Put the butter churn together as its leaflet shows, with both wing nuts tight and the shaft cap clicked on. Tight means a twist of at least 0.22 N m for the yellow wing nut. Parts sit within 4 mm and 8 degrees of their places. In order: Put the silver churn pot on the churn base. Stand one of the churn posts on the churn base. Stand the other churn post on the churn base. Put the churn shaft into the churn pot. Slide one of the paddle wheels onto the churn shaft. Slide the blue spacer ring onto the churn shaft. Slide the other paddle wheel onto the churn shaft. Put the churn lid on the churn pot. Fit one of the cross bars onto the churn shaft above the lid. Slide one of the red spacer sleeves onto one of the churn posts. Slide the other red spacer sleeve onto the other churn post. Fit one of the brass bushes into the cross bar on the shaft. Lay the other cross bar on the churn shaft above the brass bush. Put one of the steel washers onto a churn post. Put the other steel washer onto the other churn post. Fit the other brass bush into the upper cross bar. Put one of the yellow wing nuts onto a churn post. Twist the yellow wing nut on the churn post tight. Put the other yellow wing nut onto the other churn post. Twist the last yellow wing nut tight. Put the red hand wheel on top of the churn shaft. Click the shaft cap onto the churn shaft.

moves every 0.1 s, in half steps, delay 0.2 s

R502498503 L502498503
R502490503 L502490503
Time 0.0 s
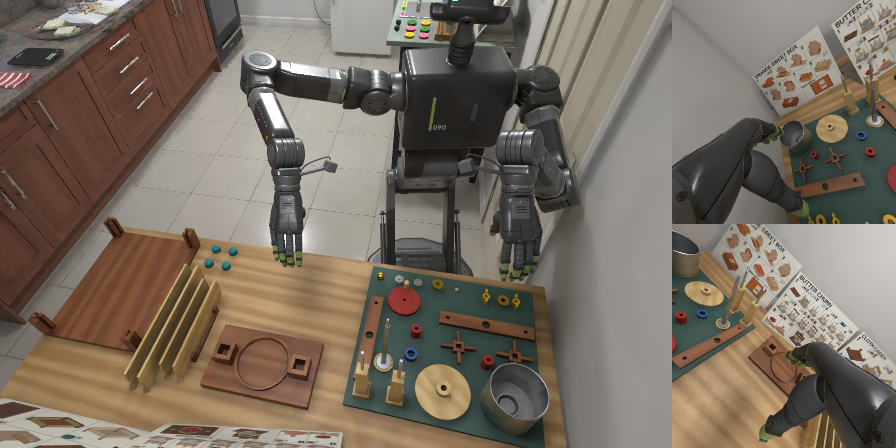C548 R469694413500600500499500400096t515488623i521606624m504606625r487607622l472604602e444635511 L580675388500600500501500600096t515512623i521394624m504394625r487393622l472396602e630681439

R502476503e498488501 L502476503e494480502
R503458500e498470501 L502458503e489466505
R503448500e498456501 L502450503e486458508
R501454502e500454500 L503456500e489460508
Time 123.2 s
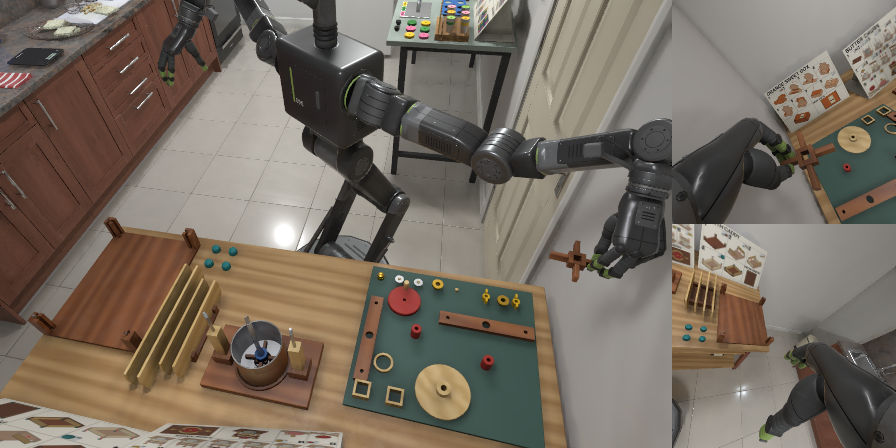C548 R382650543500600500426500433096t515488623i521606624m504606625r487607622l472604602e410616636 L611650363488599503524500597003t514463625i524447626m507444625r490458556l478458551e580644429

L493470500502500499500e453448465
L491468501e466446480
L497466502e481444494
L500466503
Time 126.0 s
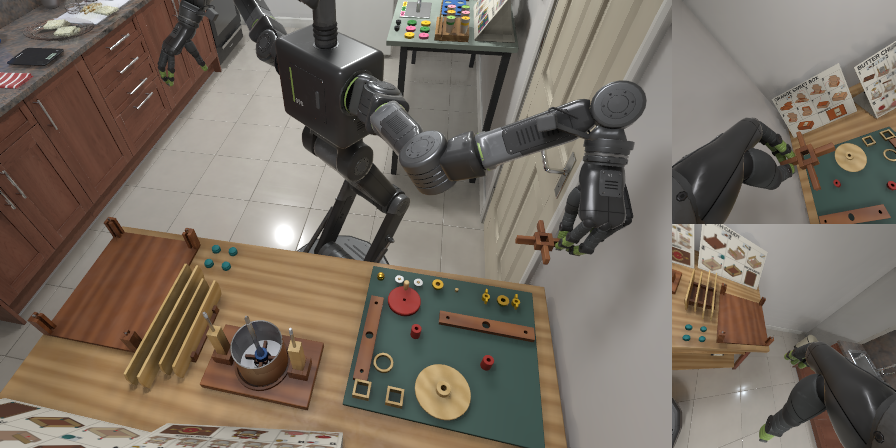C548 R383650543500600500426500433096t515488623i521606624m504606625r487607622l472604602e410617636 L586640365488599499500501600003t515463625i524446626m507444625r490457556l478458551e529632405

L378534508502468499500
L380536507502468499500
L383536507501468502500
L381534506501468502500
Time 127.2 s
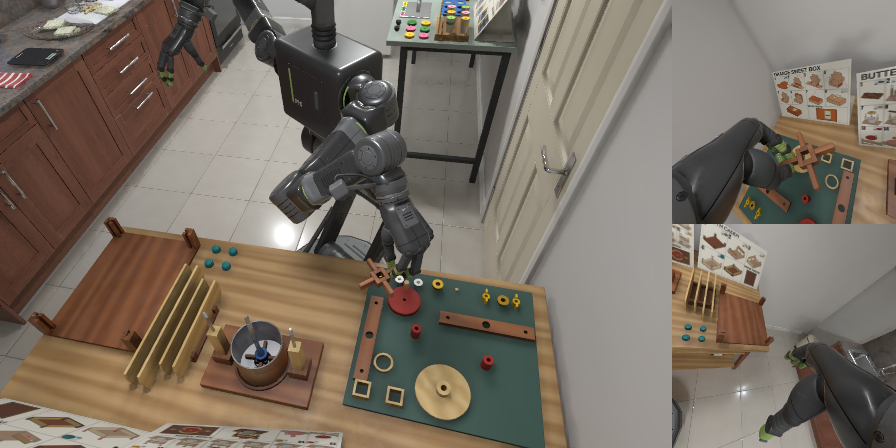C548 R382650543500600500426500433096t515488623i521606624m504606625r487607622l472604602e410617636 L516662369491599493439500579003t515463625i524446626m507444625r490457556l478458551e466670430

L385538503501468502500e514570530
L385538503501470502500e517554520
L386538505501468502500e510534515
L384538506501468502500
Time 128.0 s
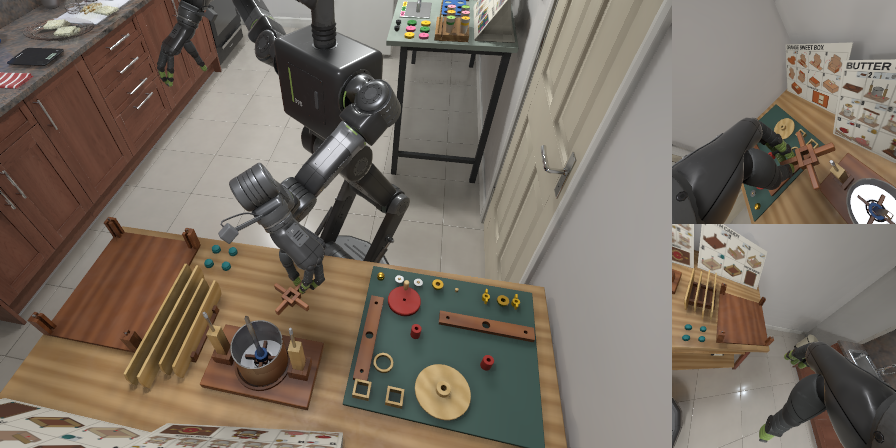C548 R382650543500600500426500433096t515488623i521606624m504606625r487607622l472604602e410617636 L470677371495599490411500546003t515463625i524446626m507444625r490457556l478458551e462683443

L404534502498474501500e466452517
L430536501500480500500
L458538500500488500500
L483528500500494503500
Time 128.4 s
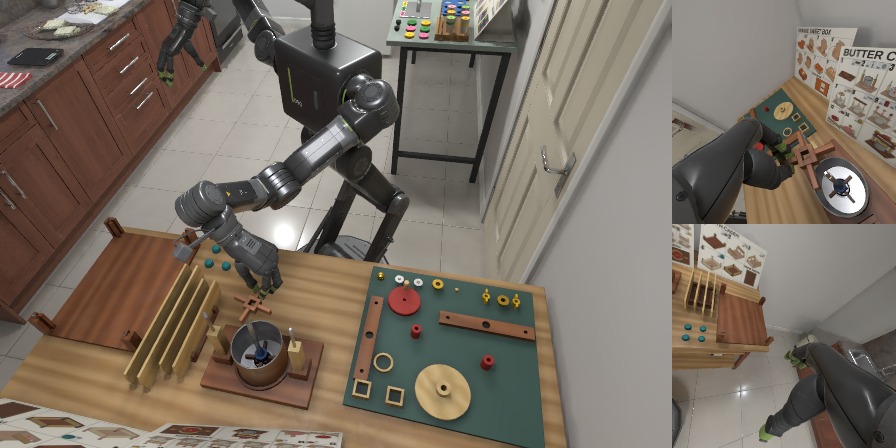C548 R382650543500600500426500433096t515488623i521606624m504606625r487607622l472604602e410617636 L449684372497599489404501527003t515463625i524446626m507444625r490457556l478458551e455674447

hold
hold
hold
hold
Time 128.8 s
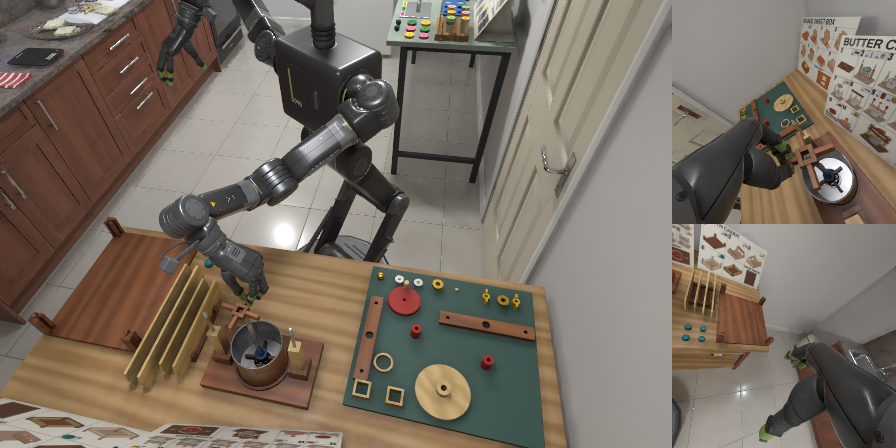C548 R382650543500600500426500433096t515488623i521606624m504606625r487607622l472604602e410617636 L445689372497599489403500523003t515463625i524446626m507444625r490457556l478458551e454674447

hold
L506500498
hold
L506498498
hold
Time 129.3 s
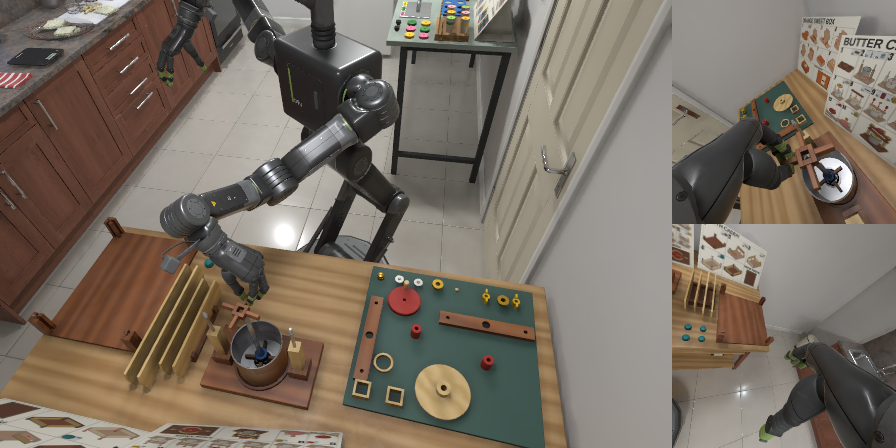C548 R382650543500600500426500433096t515488623i521606624m504606625r487607622l472604602e410617636 L446689372497599489403500524003t515463625i524446626m507444625r490457556l478458551e455675447

hold
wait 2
L504502499498492501500
L504506499497484500500
L504510499494480499500
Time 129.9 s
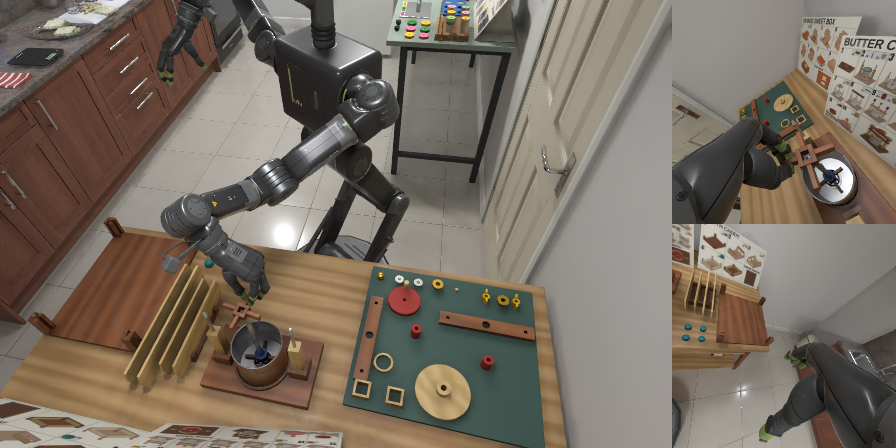C548 R382650543500600500426500433096t515488623i521606624m504606625r487607622l472604602e410617636 L446689372497599488402500522003t515463625i524446626m507444625r490457556l478458551e455675447

L503510498494482499500e495492503
L503510500496486501500
L503510500
L503510500
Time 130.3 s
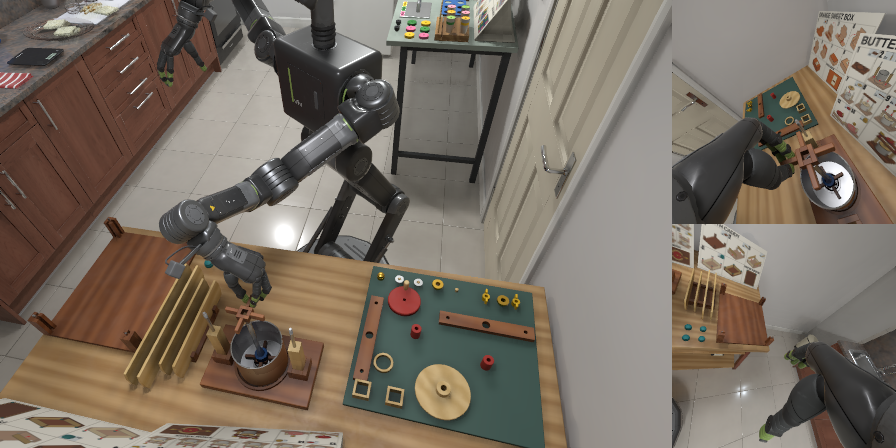C548 R382650543500600500426500433096t515488623i521606624m504606625r487607622l472604602e410617636 L446691372499599485401501510003t515463625i524446626m507444625r490457556l478458551e454673447

L503512498
L502510499
L502510499
L502510499
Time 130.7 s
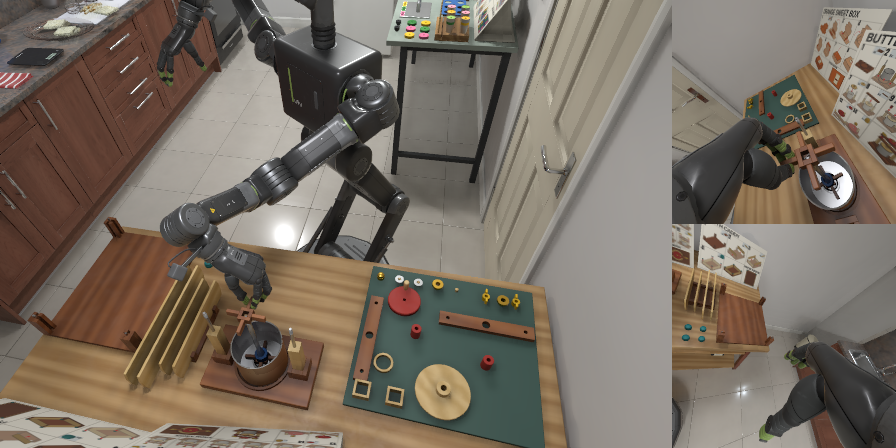C548 R382650543500600500426500433096t515488623i521606624m504606625r487607622l472604602e410617636 L446693372499599484400501509003t515463625i524446626m507444625r490457556l478458551e454675448

L502510499e507510495
L503510500500498500500
L504510499
L502512499500500500500
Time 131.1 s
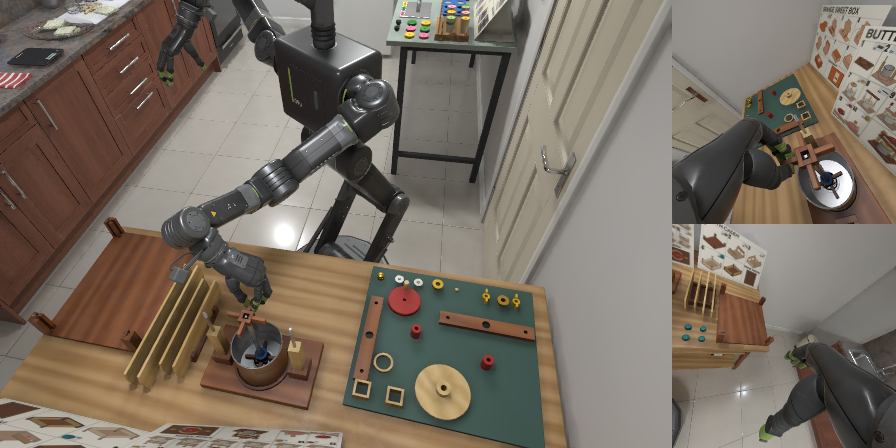C548 R382650543500600500426500433096t515488623i521606624m504606625r487607622l472604602e410617636 L446695372499599484400501509003t515463625i524446626m507444625r490457556l478458551e455676447

L502512499
L502510499
L502510499e508510497
L502510499
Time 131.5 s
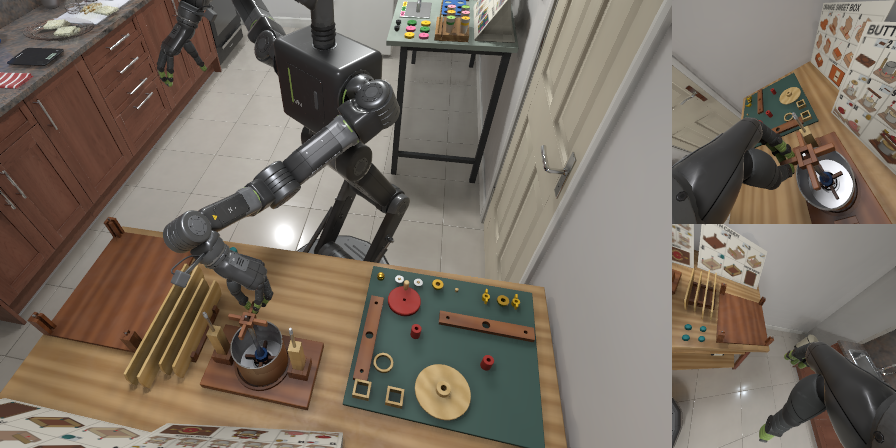C548 R382650543500600500426500433096t515488623i521606624m504606625r487607622l472604602e410617636 L446698372499599484400501509003t515463625i524446626m507444625r490457556l478458551e456677448

L503510500
hold
L502502499
hold
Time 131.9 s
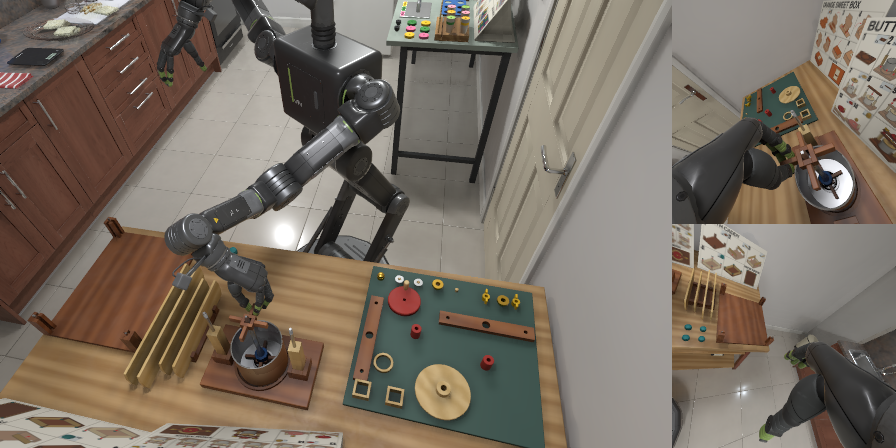C548 R382650543500600500426500433096t515488623i521606624m504606625r487607622l472604602e410617636 L446700372499599484400501509003t515463625i524446626m507444625r490457556l478458551e457679447

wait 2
L502512499
L502528499e512520496
L503542500e518528494
L504546499e523532494
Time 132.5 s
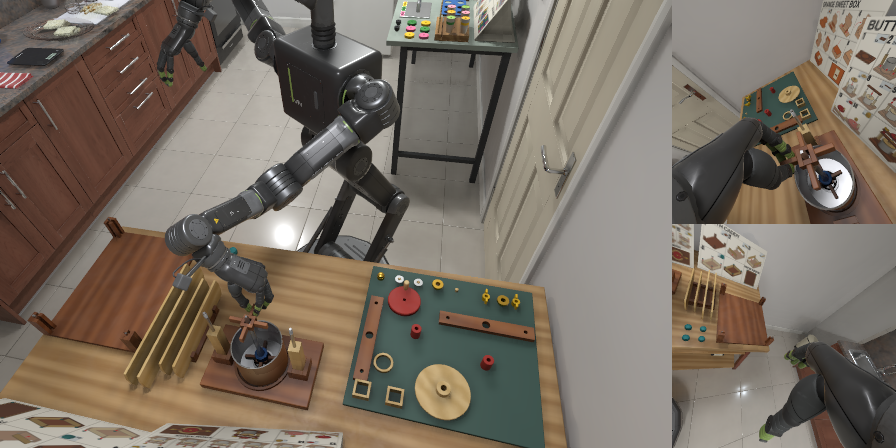C548 R382650543500600500426500433096t515488623i521606624m504606625r487607622l472604602e410617636 L446702372499599484400501509003t515463625i524446626m507444625r490457556l478458551e457680447

L502550499e521528495
L502552499e521528495
L502550499e521526495
L502550499e521524495
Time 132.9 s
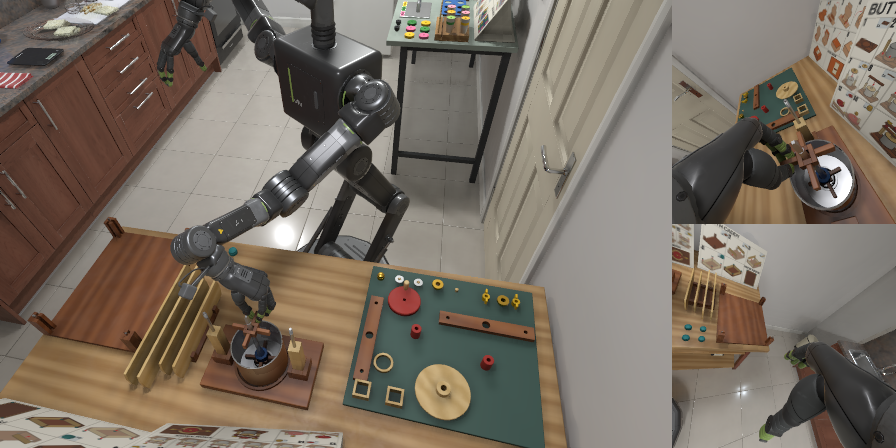C548 R382650543500600500426500433096t515488623i521606624m504606625r487607622l472604602e410617636 L446711372500599484400501509003t515463625i524446626m507444625r490457556l478458551e462686446

L502548499e521522492
L502548499e521520492
L503544500e521518492
L503536500e519514492
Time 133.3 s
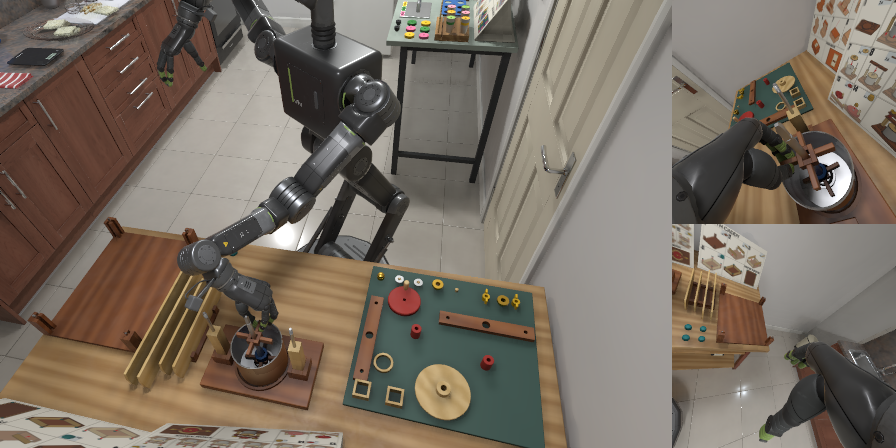C548 R382650543500600500426500433096t515488623i521606624m504606625r487607622l472604602e410617636 L446721372499599484400501509003t515463625i524446626m507444625r490457556l478458551e466690445

L502520499e511508495
L502508499e505504497
hold
hold
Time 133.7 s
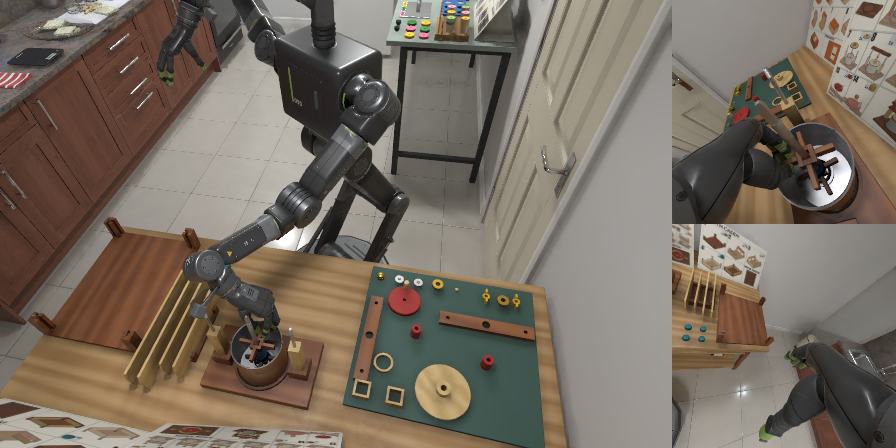C548 R382650543500600500426500433096t515488623i521606624m504606625r487607622l472604602e410617636 L446727372500599484400501509003t515463625i524446626m507444625r490457556l478458551e468692443

hold
Lt502490497i499505498m499504499
L502498499t500499500i500501500m500501500
Lt500501500i500499500m500499500
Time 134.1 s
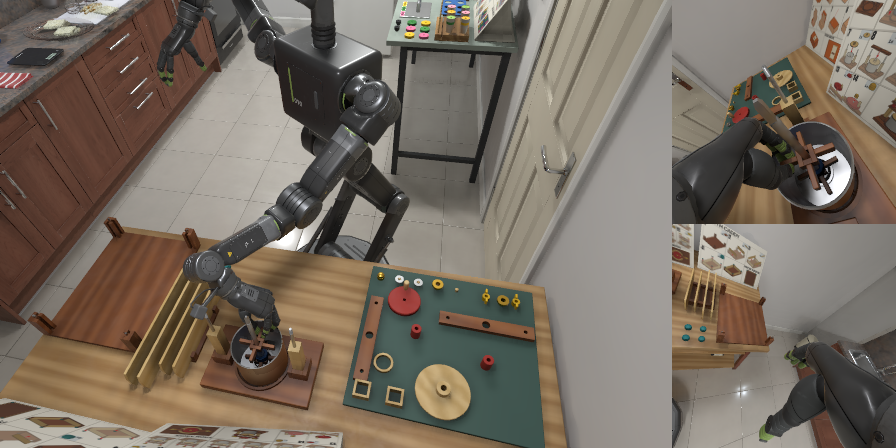C548 R382650543500600500426500433096t515488623i521606624m504606625r487607622l472604602e410617636 L446727372499599484400501509003t515463625i524446626m507444625r490457556l478458551e468692443

Lt500502500i499499500m500498500
Lt500502499i500498499m500498499
Lt500502500i500497500m500497500
Lt500507500i500488500m500491500r500502503l500501503
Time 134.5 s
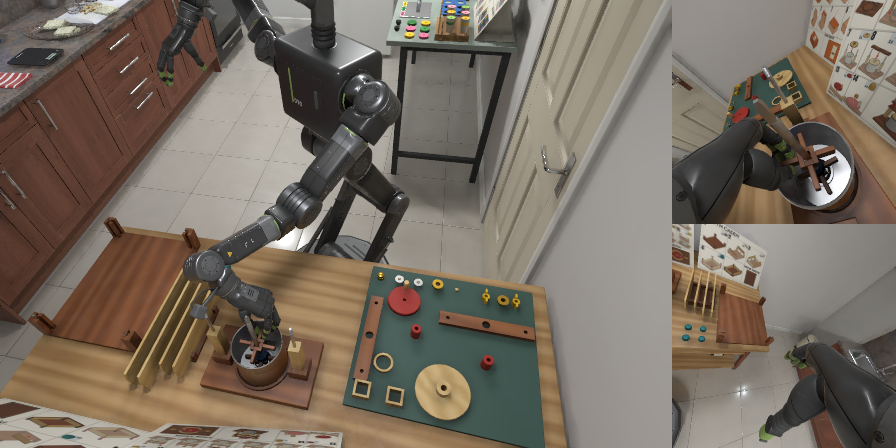C548 R382650543500600500426500433096t515488623i521606624m504606625r487607622l472604602e410617636 L446727372499599484400501509008t514466625i524444626m507442625r490457556l478458551e468692443

Lt501512500i499486500m500484500r500503504
Lt501516500i500484499m499481500r500502506l501502506
Lt500513500i500487500m499476500l500501504
Li500491500m498478500r500500503l500500502
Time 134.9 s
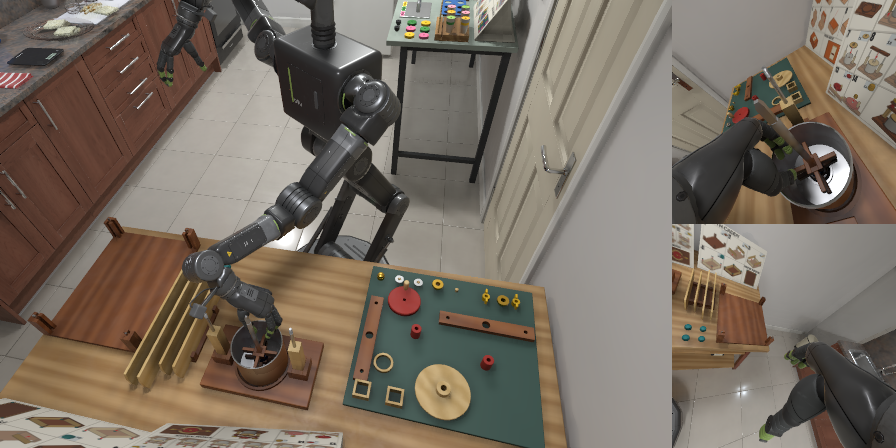C548 R382650543500600500426500433096t515488623i521606624m504606625r487607622l472604602e410617636 L446726372499599484400501509031t515477625i523430626m507431624r490460560l478460554e468692443

Lm499480500r500500502l500500502
Lm499486500r500500502
Lm499491501r500500502
Lm499495501r500500502l500500502e507504495
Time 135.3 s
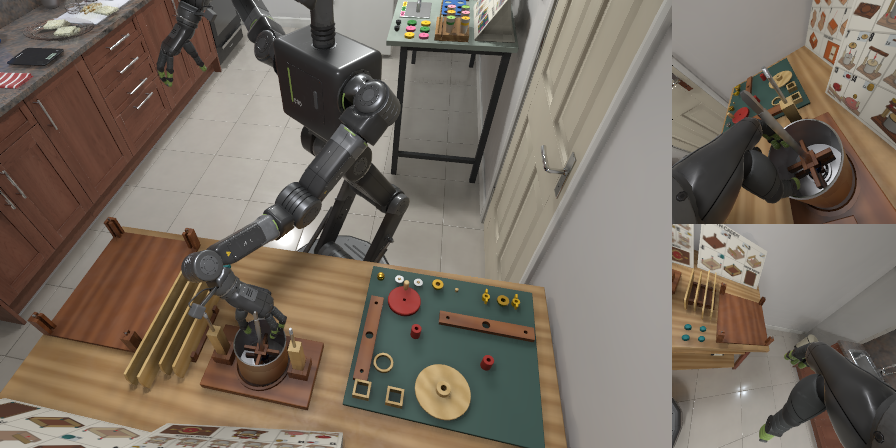C548 R382650543500600500426500433096t515488623i521606624m504606625r487607622l472604602e410616636 L446726372499599484400501509052t515485625i523422626m506413623r490460564l478461558e468692443

Ll501500502
L506502501m500503502
Lm500504501
L506490501m500505501
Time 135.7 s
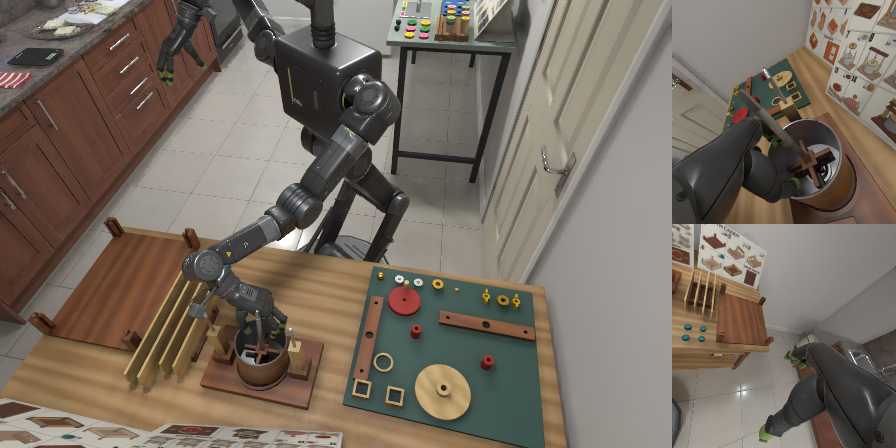C548 R382650543500600500426500433096t515488623i521606624m504606625r487607622l472604602e410616636 L446726372500599484400501509052t515485625i523421626m506413624r490460566l479461560e469692443

L506474501m499504501e486492508
L504442499e468478518
L503410500e452460522
L503384500m500501500e445442519
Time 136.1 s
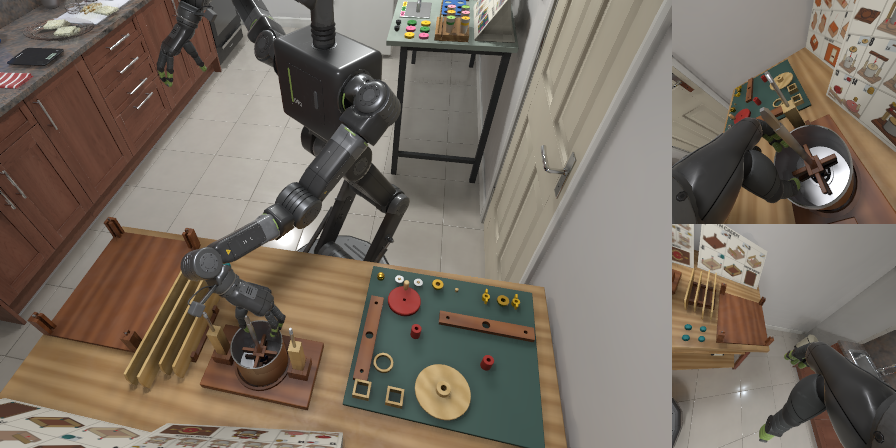C548 R382650542500600500426500433096t515488623i521606624m504606625r487607622l472604602e410617636 L446721372499599485400501509049t515485625i523421626m506421625r490460566l479461560e466690444

L503378500e447432515
L503382498e455428510
L505392497e463430504
L515416494499506498500
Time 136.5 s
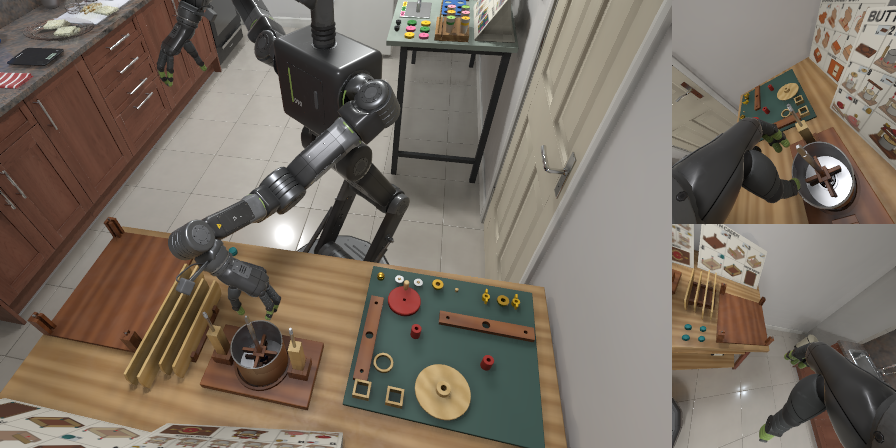C548 R382650543500600500426500433096t515488623i521606624m504606625r487607622l472604602e410617636 L446699372499599484400500509048t515485625i523421626m506422626r490460566l479461560e456678447

L530446494499514498500
L557478487497526500500e525548494
L583498478498538501500e556586485
L605514472497550502500e584608473
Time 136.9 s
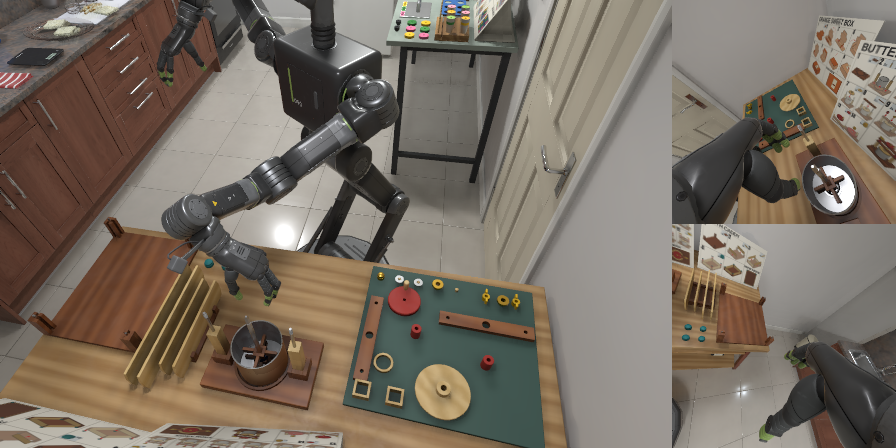C548 R382650543500600500426500433096t515488623i521606624m504606625r487607622l472604602e410617636 L453687370497599484402501521048t515485625i523421626m506422625r490460566l479461560e455676447

L616522469497558502500e603608469
L617530471496560501500e604596478
L614540471496558501500e596582493
L611552473495556503500e598574499
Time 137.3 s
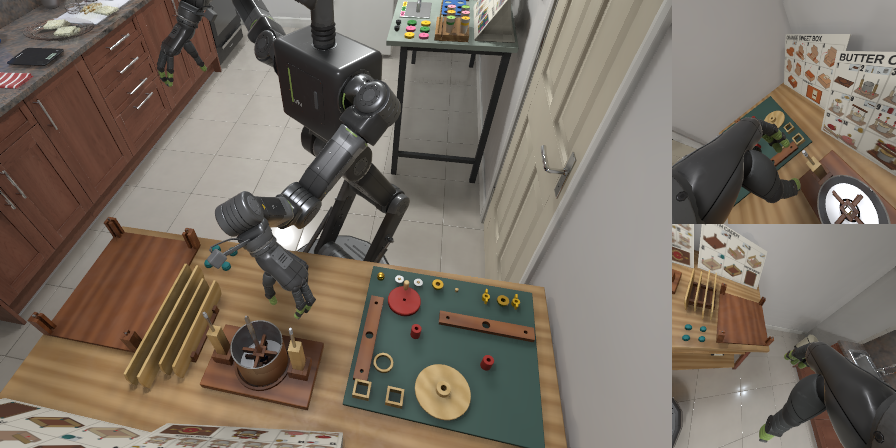C548 R382650542500600500426500433096t515488623i521606624m504606625r487607622l472604602e410617636 L472691365491598484414500552048t515485625i523421626m506422625r490460566l479461560e473696442

L610556471496554505500e602566502
L608558472498552504500e600556503
L608558470498552504500
L607558471498554504500
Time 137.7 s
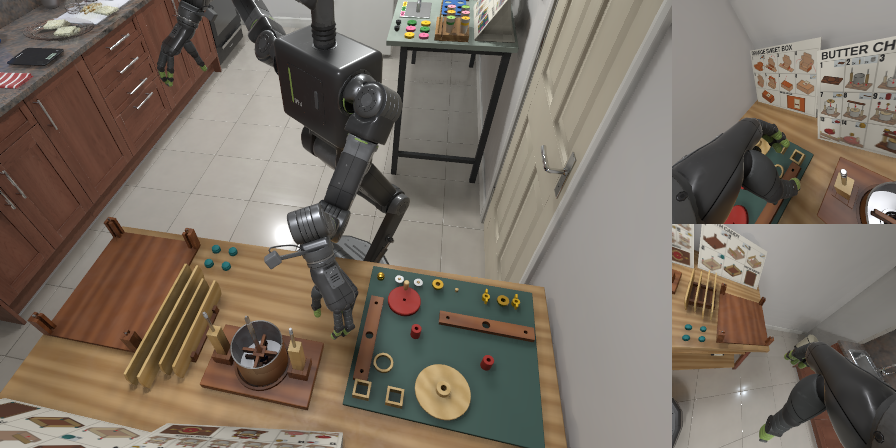C548 R382650543500600500426500433096t515488623i521606624m504606625r487607622l472604602e410617636 L493701360483598487439500579048t515485625i523421626m506422625r490460566l479461560e493709442

L607558471498554504500
L607560471498554504500
L606560469499552506500
L606560469499552506500
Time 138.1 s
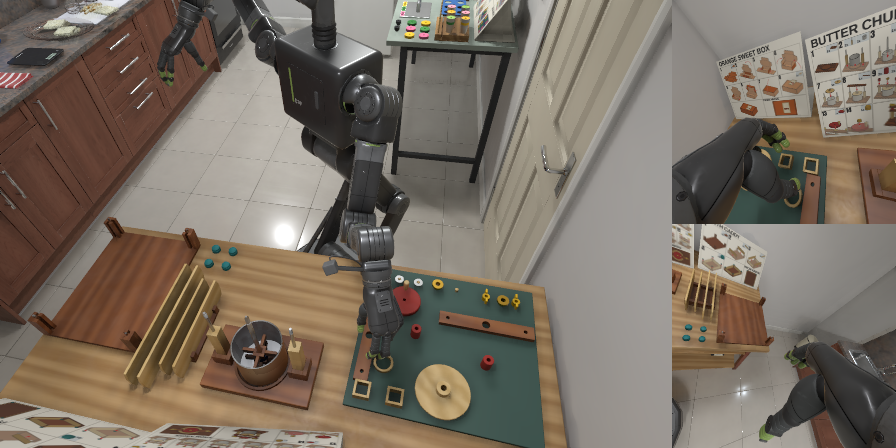C548 R382650543500600500426500433096t515488623i521606624m504606625r487607622l472604602e410617636 L517714354476597494476500597048t515485625i523421626m506422625r490460566l479461560e511714442

L606560469499554506500
L606560469501554504500
L604560470501552504500
L598558472501550504500
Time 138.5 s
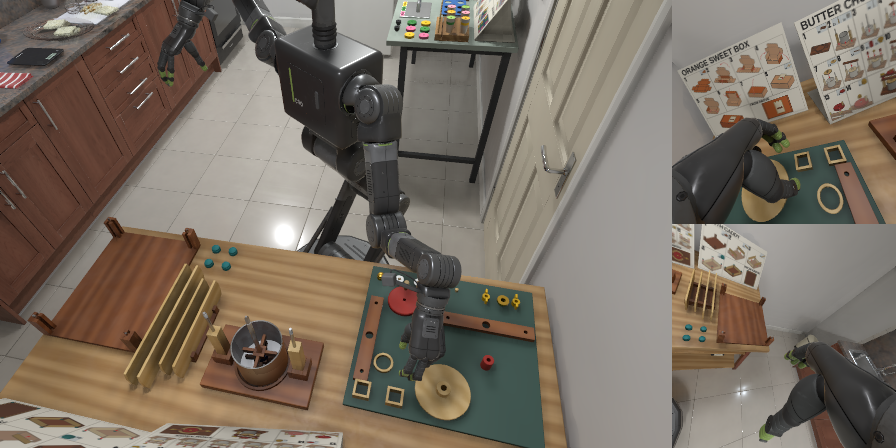C548 R382650543500600500426500433096t515488623i521606624m504606625r487607622l472604602e410617636 L535724350473596503508500600048t515485625i523421626m506422625r490460566l479461560e531712438

L588556475502546506500
L568550479501536504500
L541544488501522502500
L519534496499510498500
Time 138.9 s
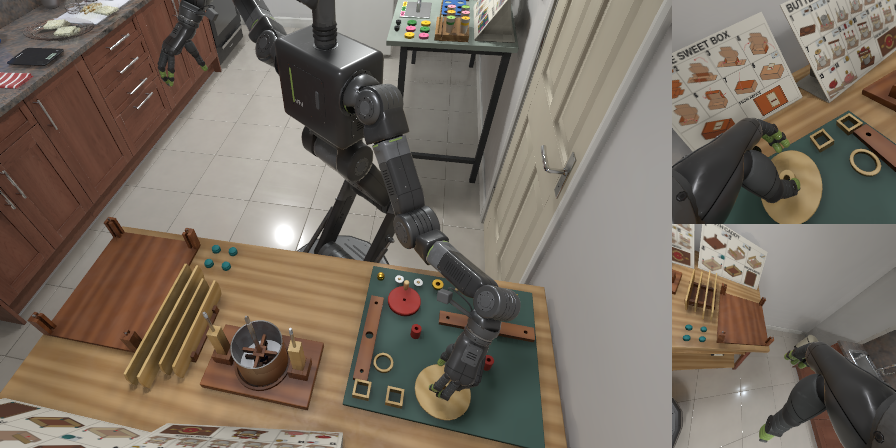C548 R383650542500600500426500433096t515488623i521606624m504606625r487607622l472604602e410617636 L553735345471595512538500592048t515485625i523421626m506422625r490460566l479461560e547700430

L504518499499504498500
hold
hold
hold
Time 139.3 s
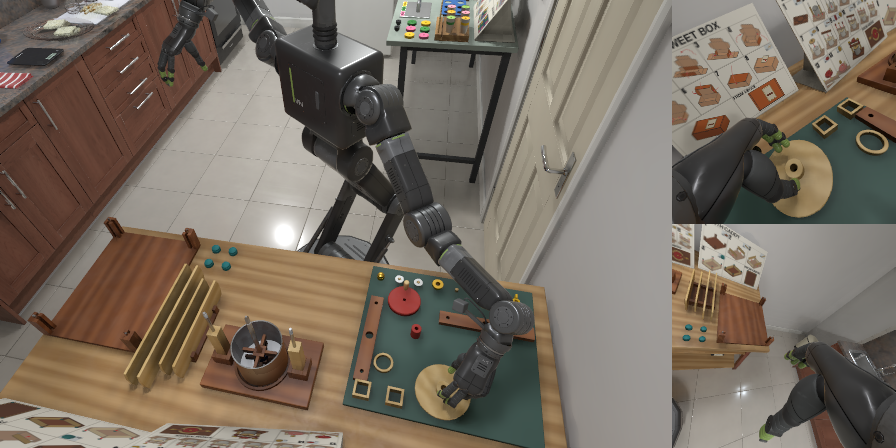C548 R382650543500600500426500433096t515488623i521606624m504606625r487607622l472604602e410617636 L556740344472595513543500590048t515485625i523421626m506422625r490460566l479461560e550696428

hold
hold
L496498501
L493498500
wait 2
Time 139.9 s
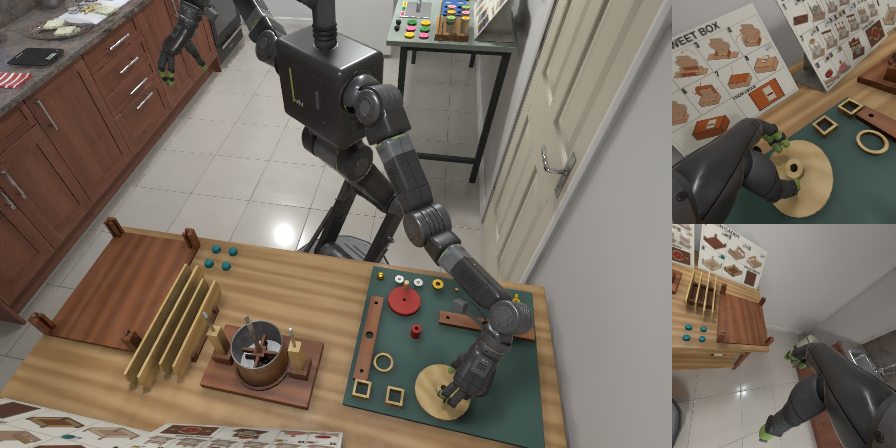C548 R382650543500600500426500433096t515488623i521606624m504606625r487607622l472604602e410617636 L555740344472595513543500590048t515485625i523421626m506422625r490460566l479461560e549697428

hold
L497510500
L496522501
L496534501
L497538500
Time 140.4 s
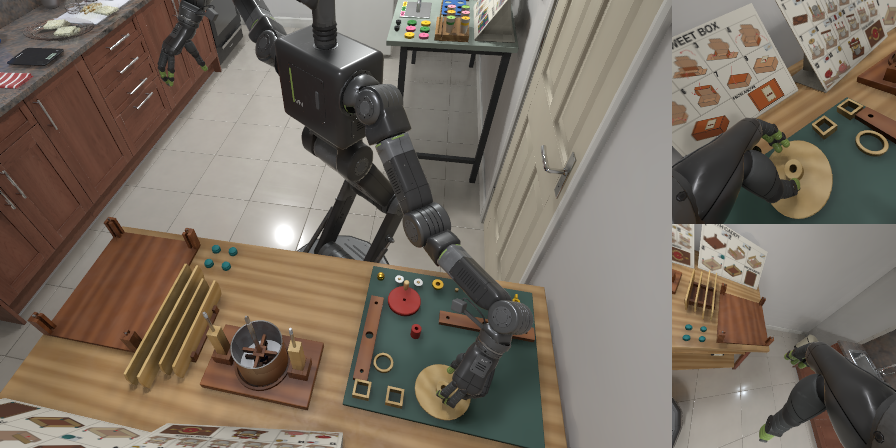C548 R382650543500600500426500433096t515488623i521606624m504606625r487607622l472604602e410617636 L555741344472595513543500590048t515485625i523421626m506422625r490460566l479461560e549697428

L497534500
L499526498500500500500
L497514500
hold
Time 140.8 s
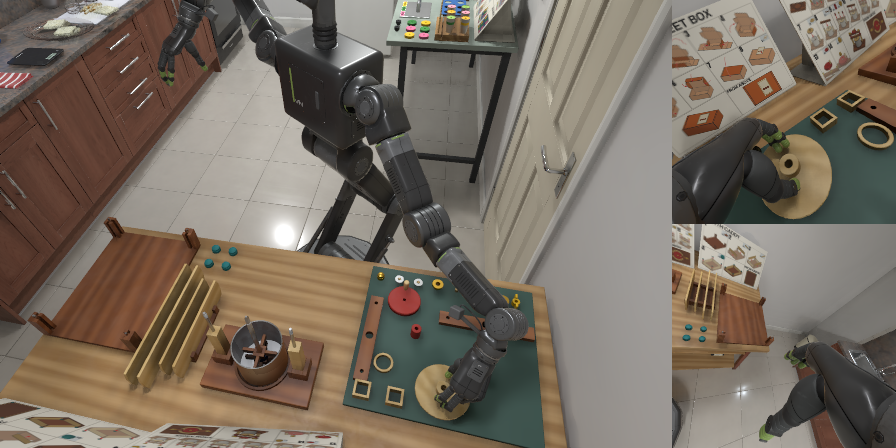C548 R382650543500600500426500433096t515488623i521606624m504606625r487607622l472604602e410617636 L555749344472595513543500590048t515485625i523421626m506422625r490460566l479461560e549697428

hold
hold
Lt500494500i500507500m500506500
Lt500488500i500512500m500511500
Lt500488500i500513500m500512500
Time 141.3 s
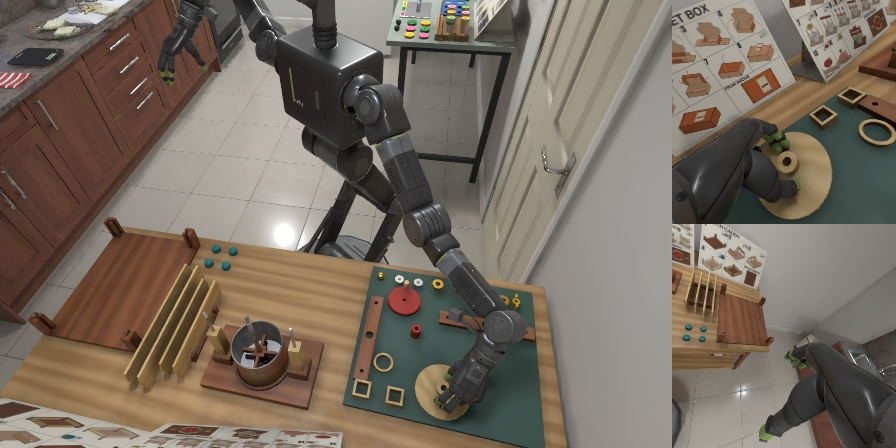C548 R382650543500600500426500433096t515488623i521606624m504606625r487607622l472604602e410617636 L555749344472595513543500590046t515484625i523423626m506423625r490460566l479461560e549697428

Lt500488500i500512500m500512500
Lt500500499i500507499m500505500
Lt501493498i500504499m500502499l500500499
Lt502485495i499506497m500503497r500500497l500500497
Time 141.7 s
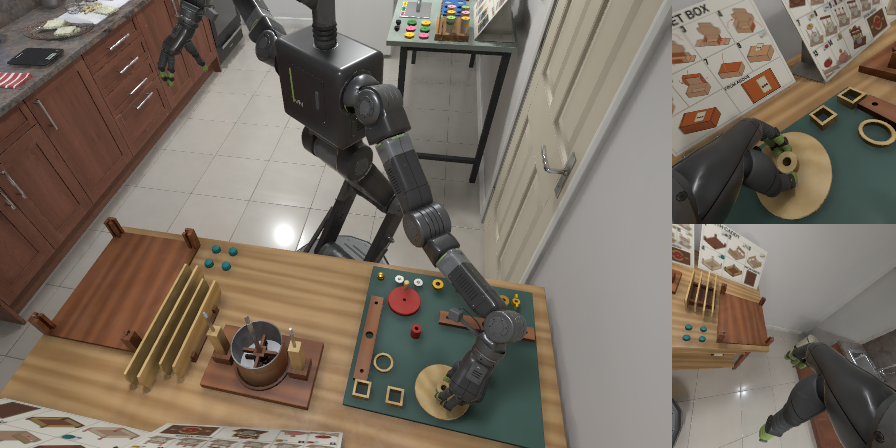C548 R382650543500600500426500433096t515488623i521606624m504606625r487607622l472604602e410617636 L555749344472595513543500590027t514476626i524434627m506434626r490460566l479461560e549696428

Lt503478494i499507497m500505497
Lr500500497
Lt502484496r500500497l501500498
Lt501487497m500505499l501499498
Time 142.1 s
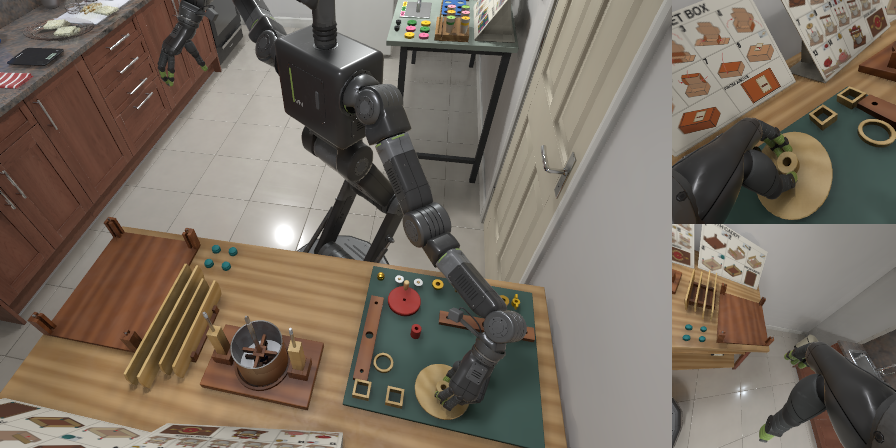C548 R382650543500600500426500433096t515488623i521606624m504606625r487607622l472604602e410617636 L555750345472595513543500590025t515474624i524434626m506433625r490460563l479461557e549697428

Lr500500497l501499498
Li498508498r500500497l500500498
L497494500l500500498
L497478500r500499497l500500498
L496458501500502500500
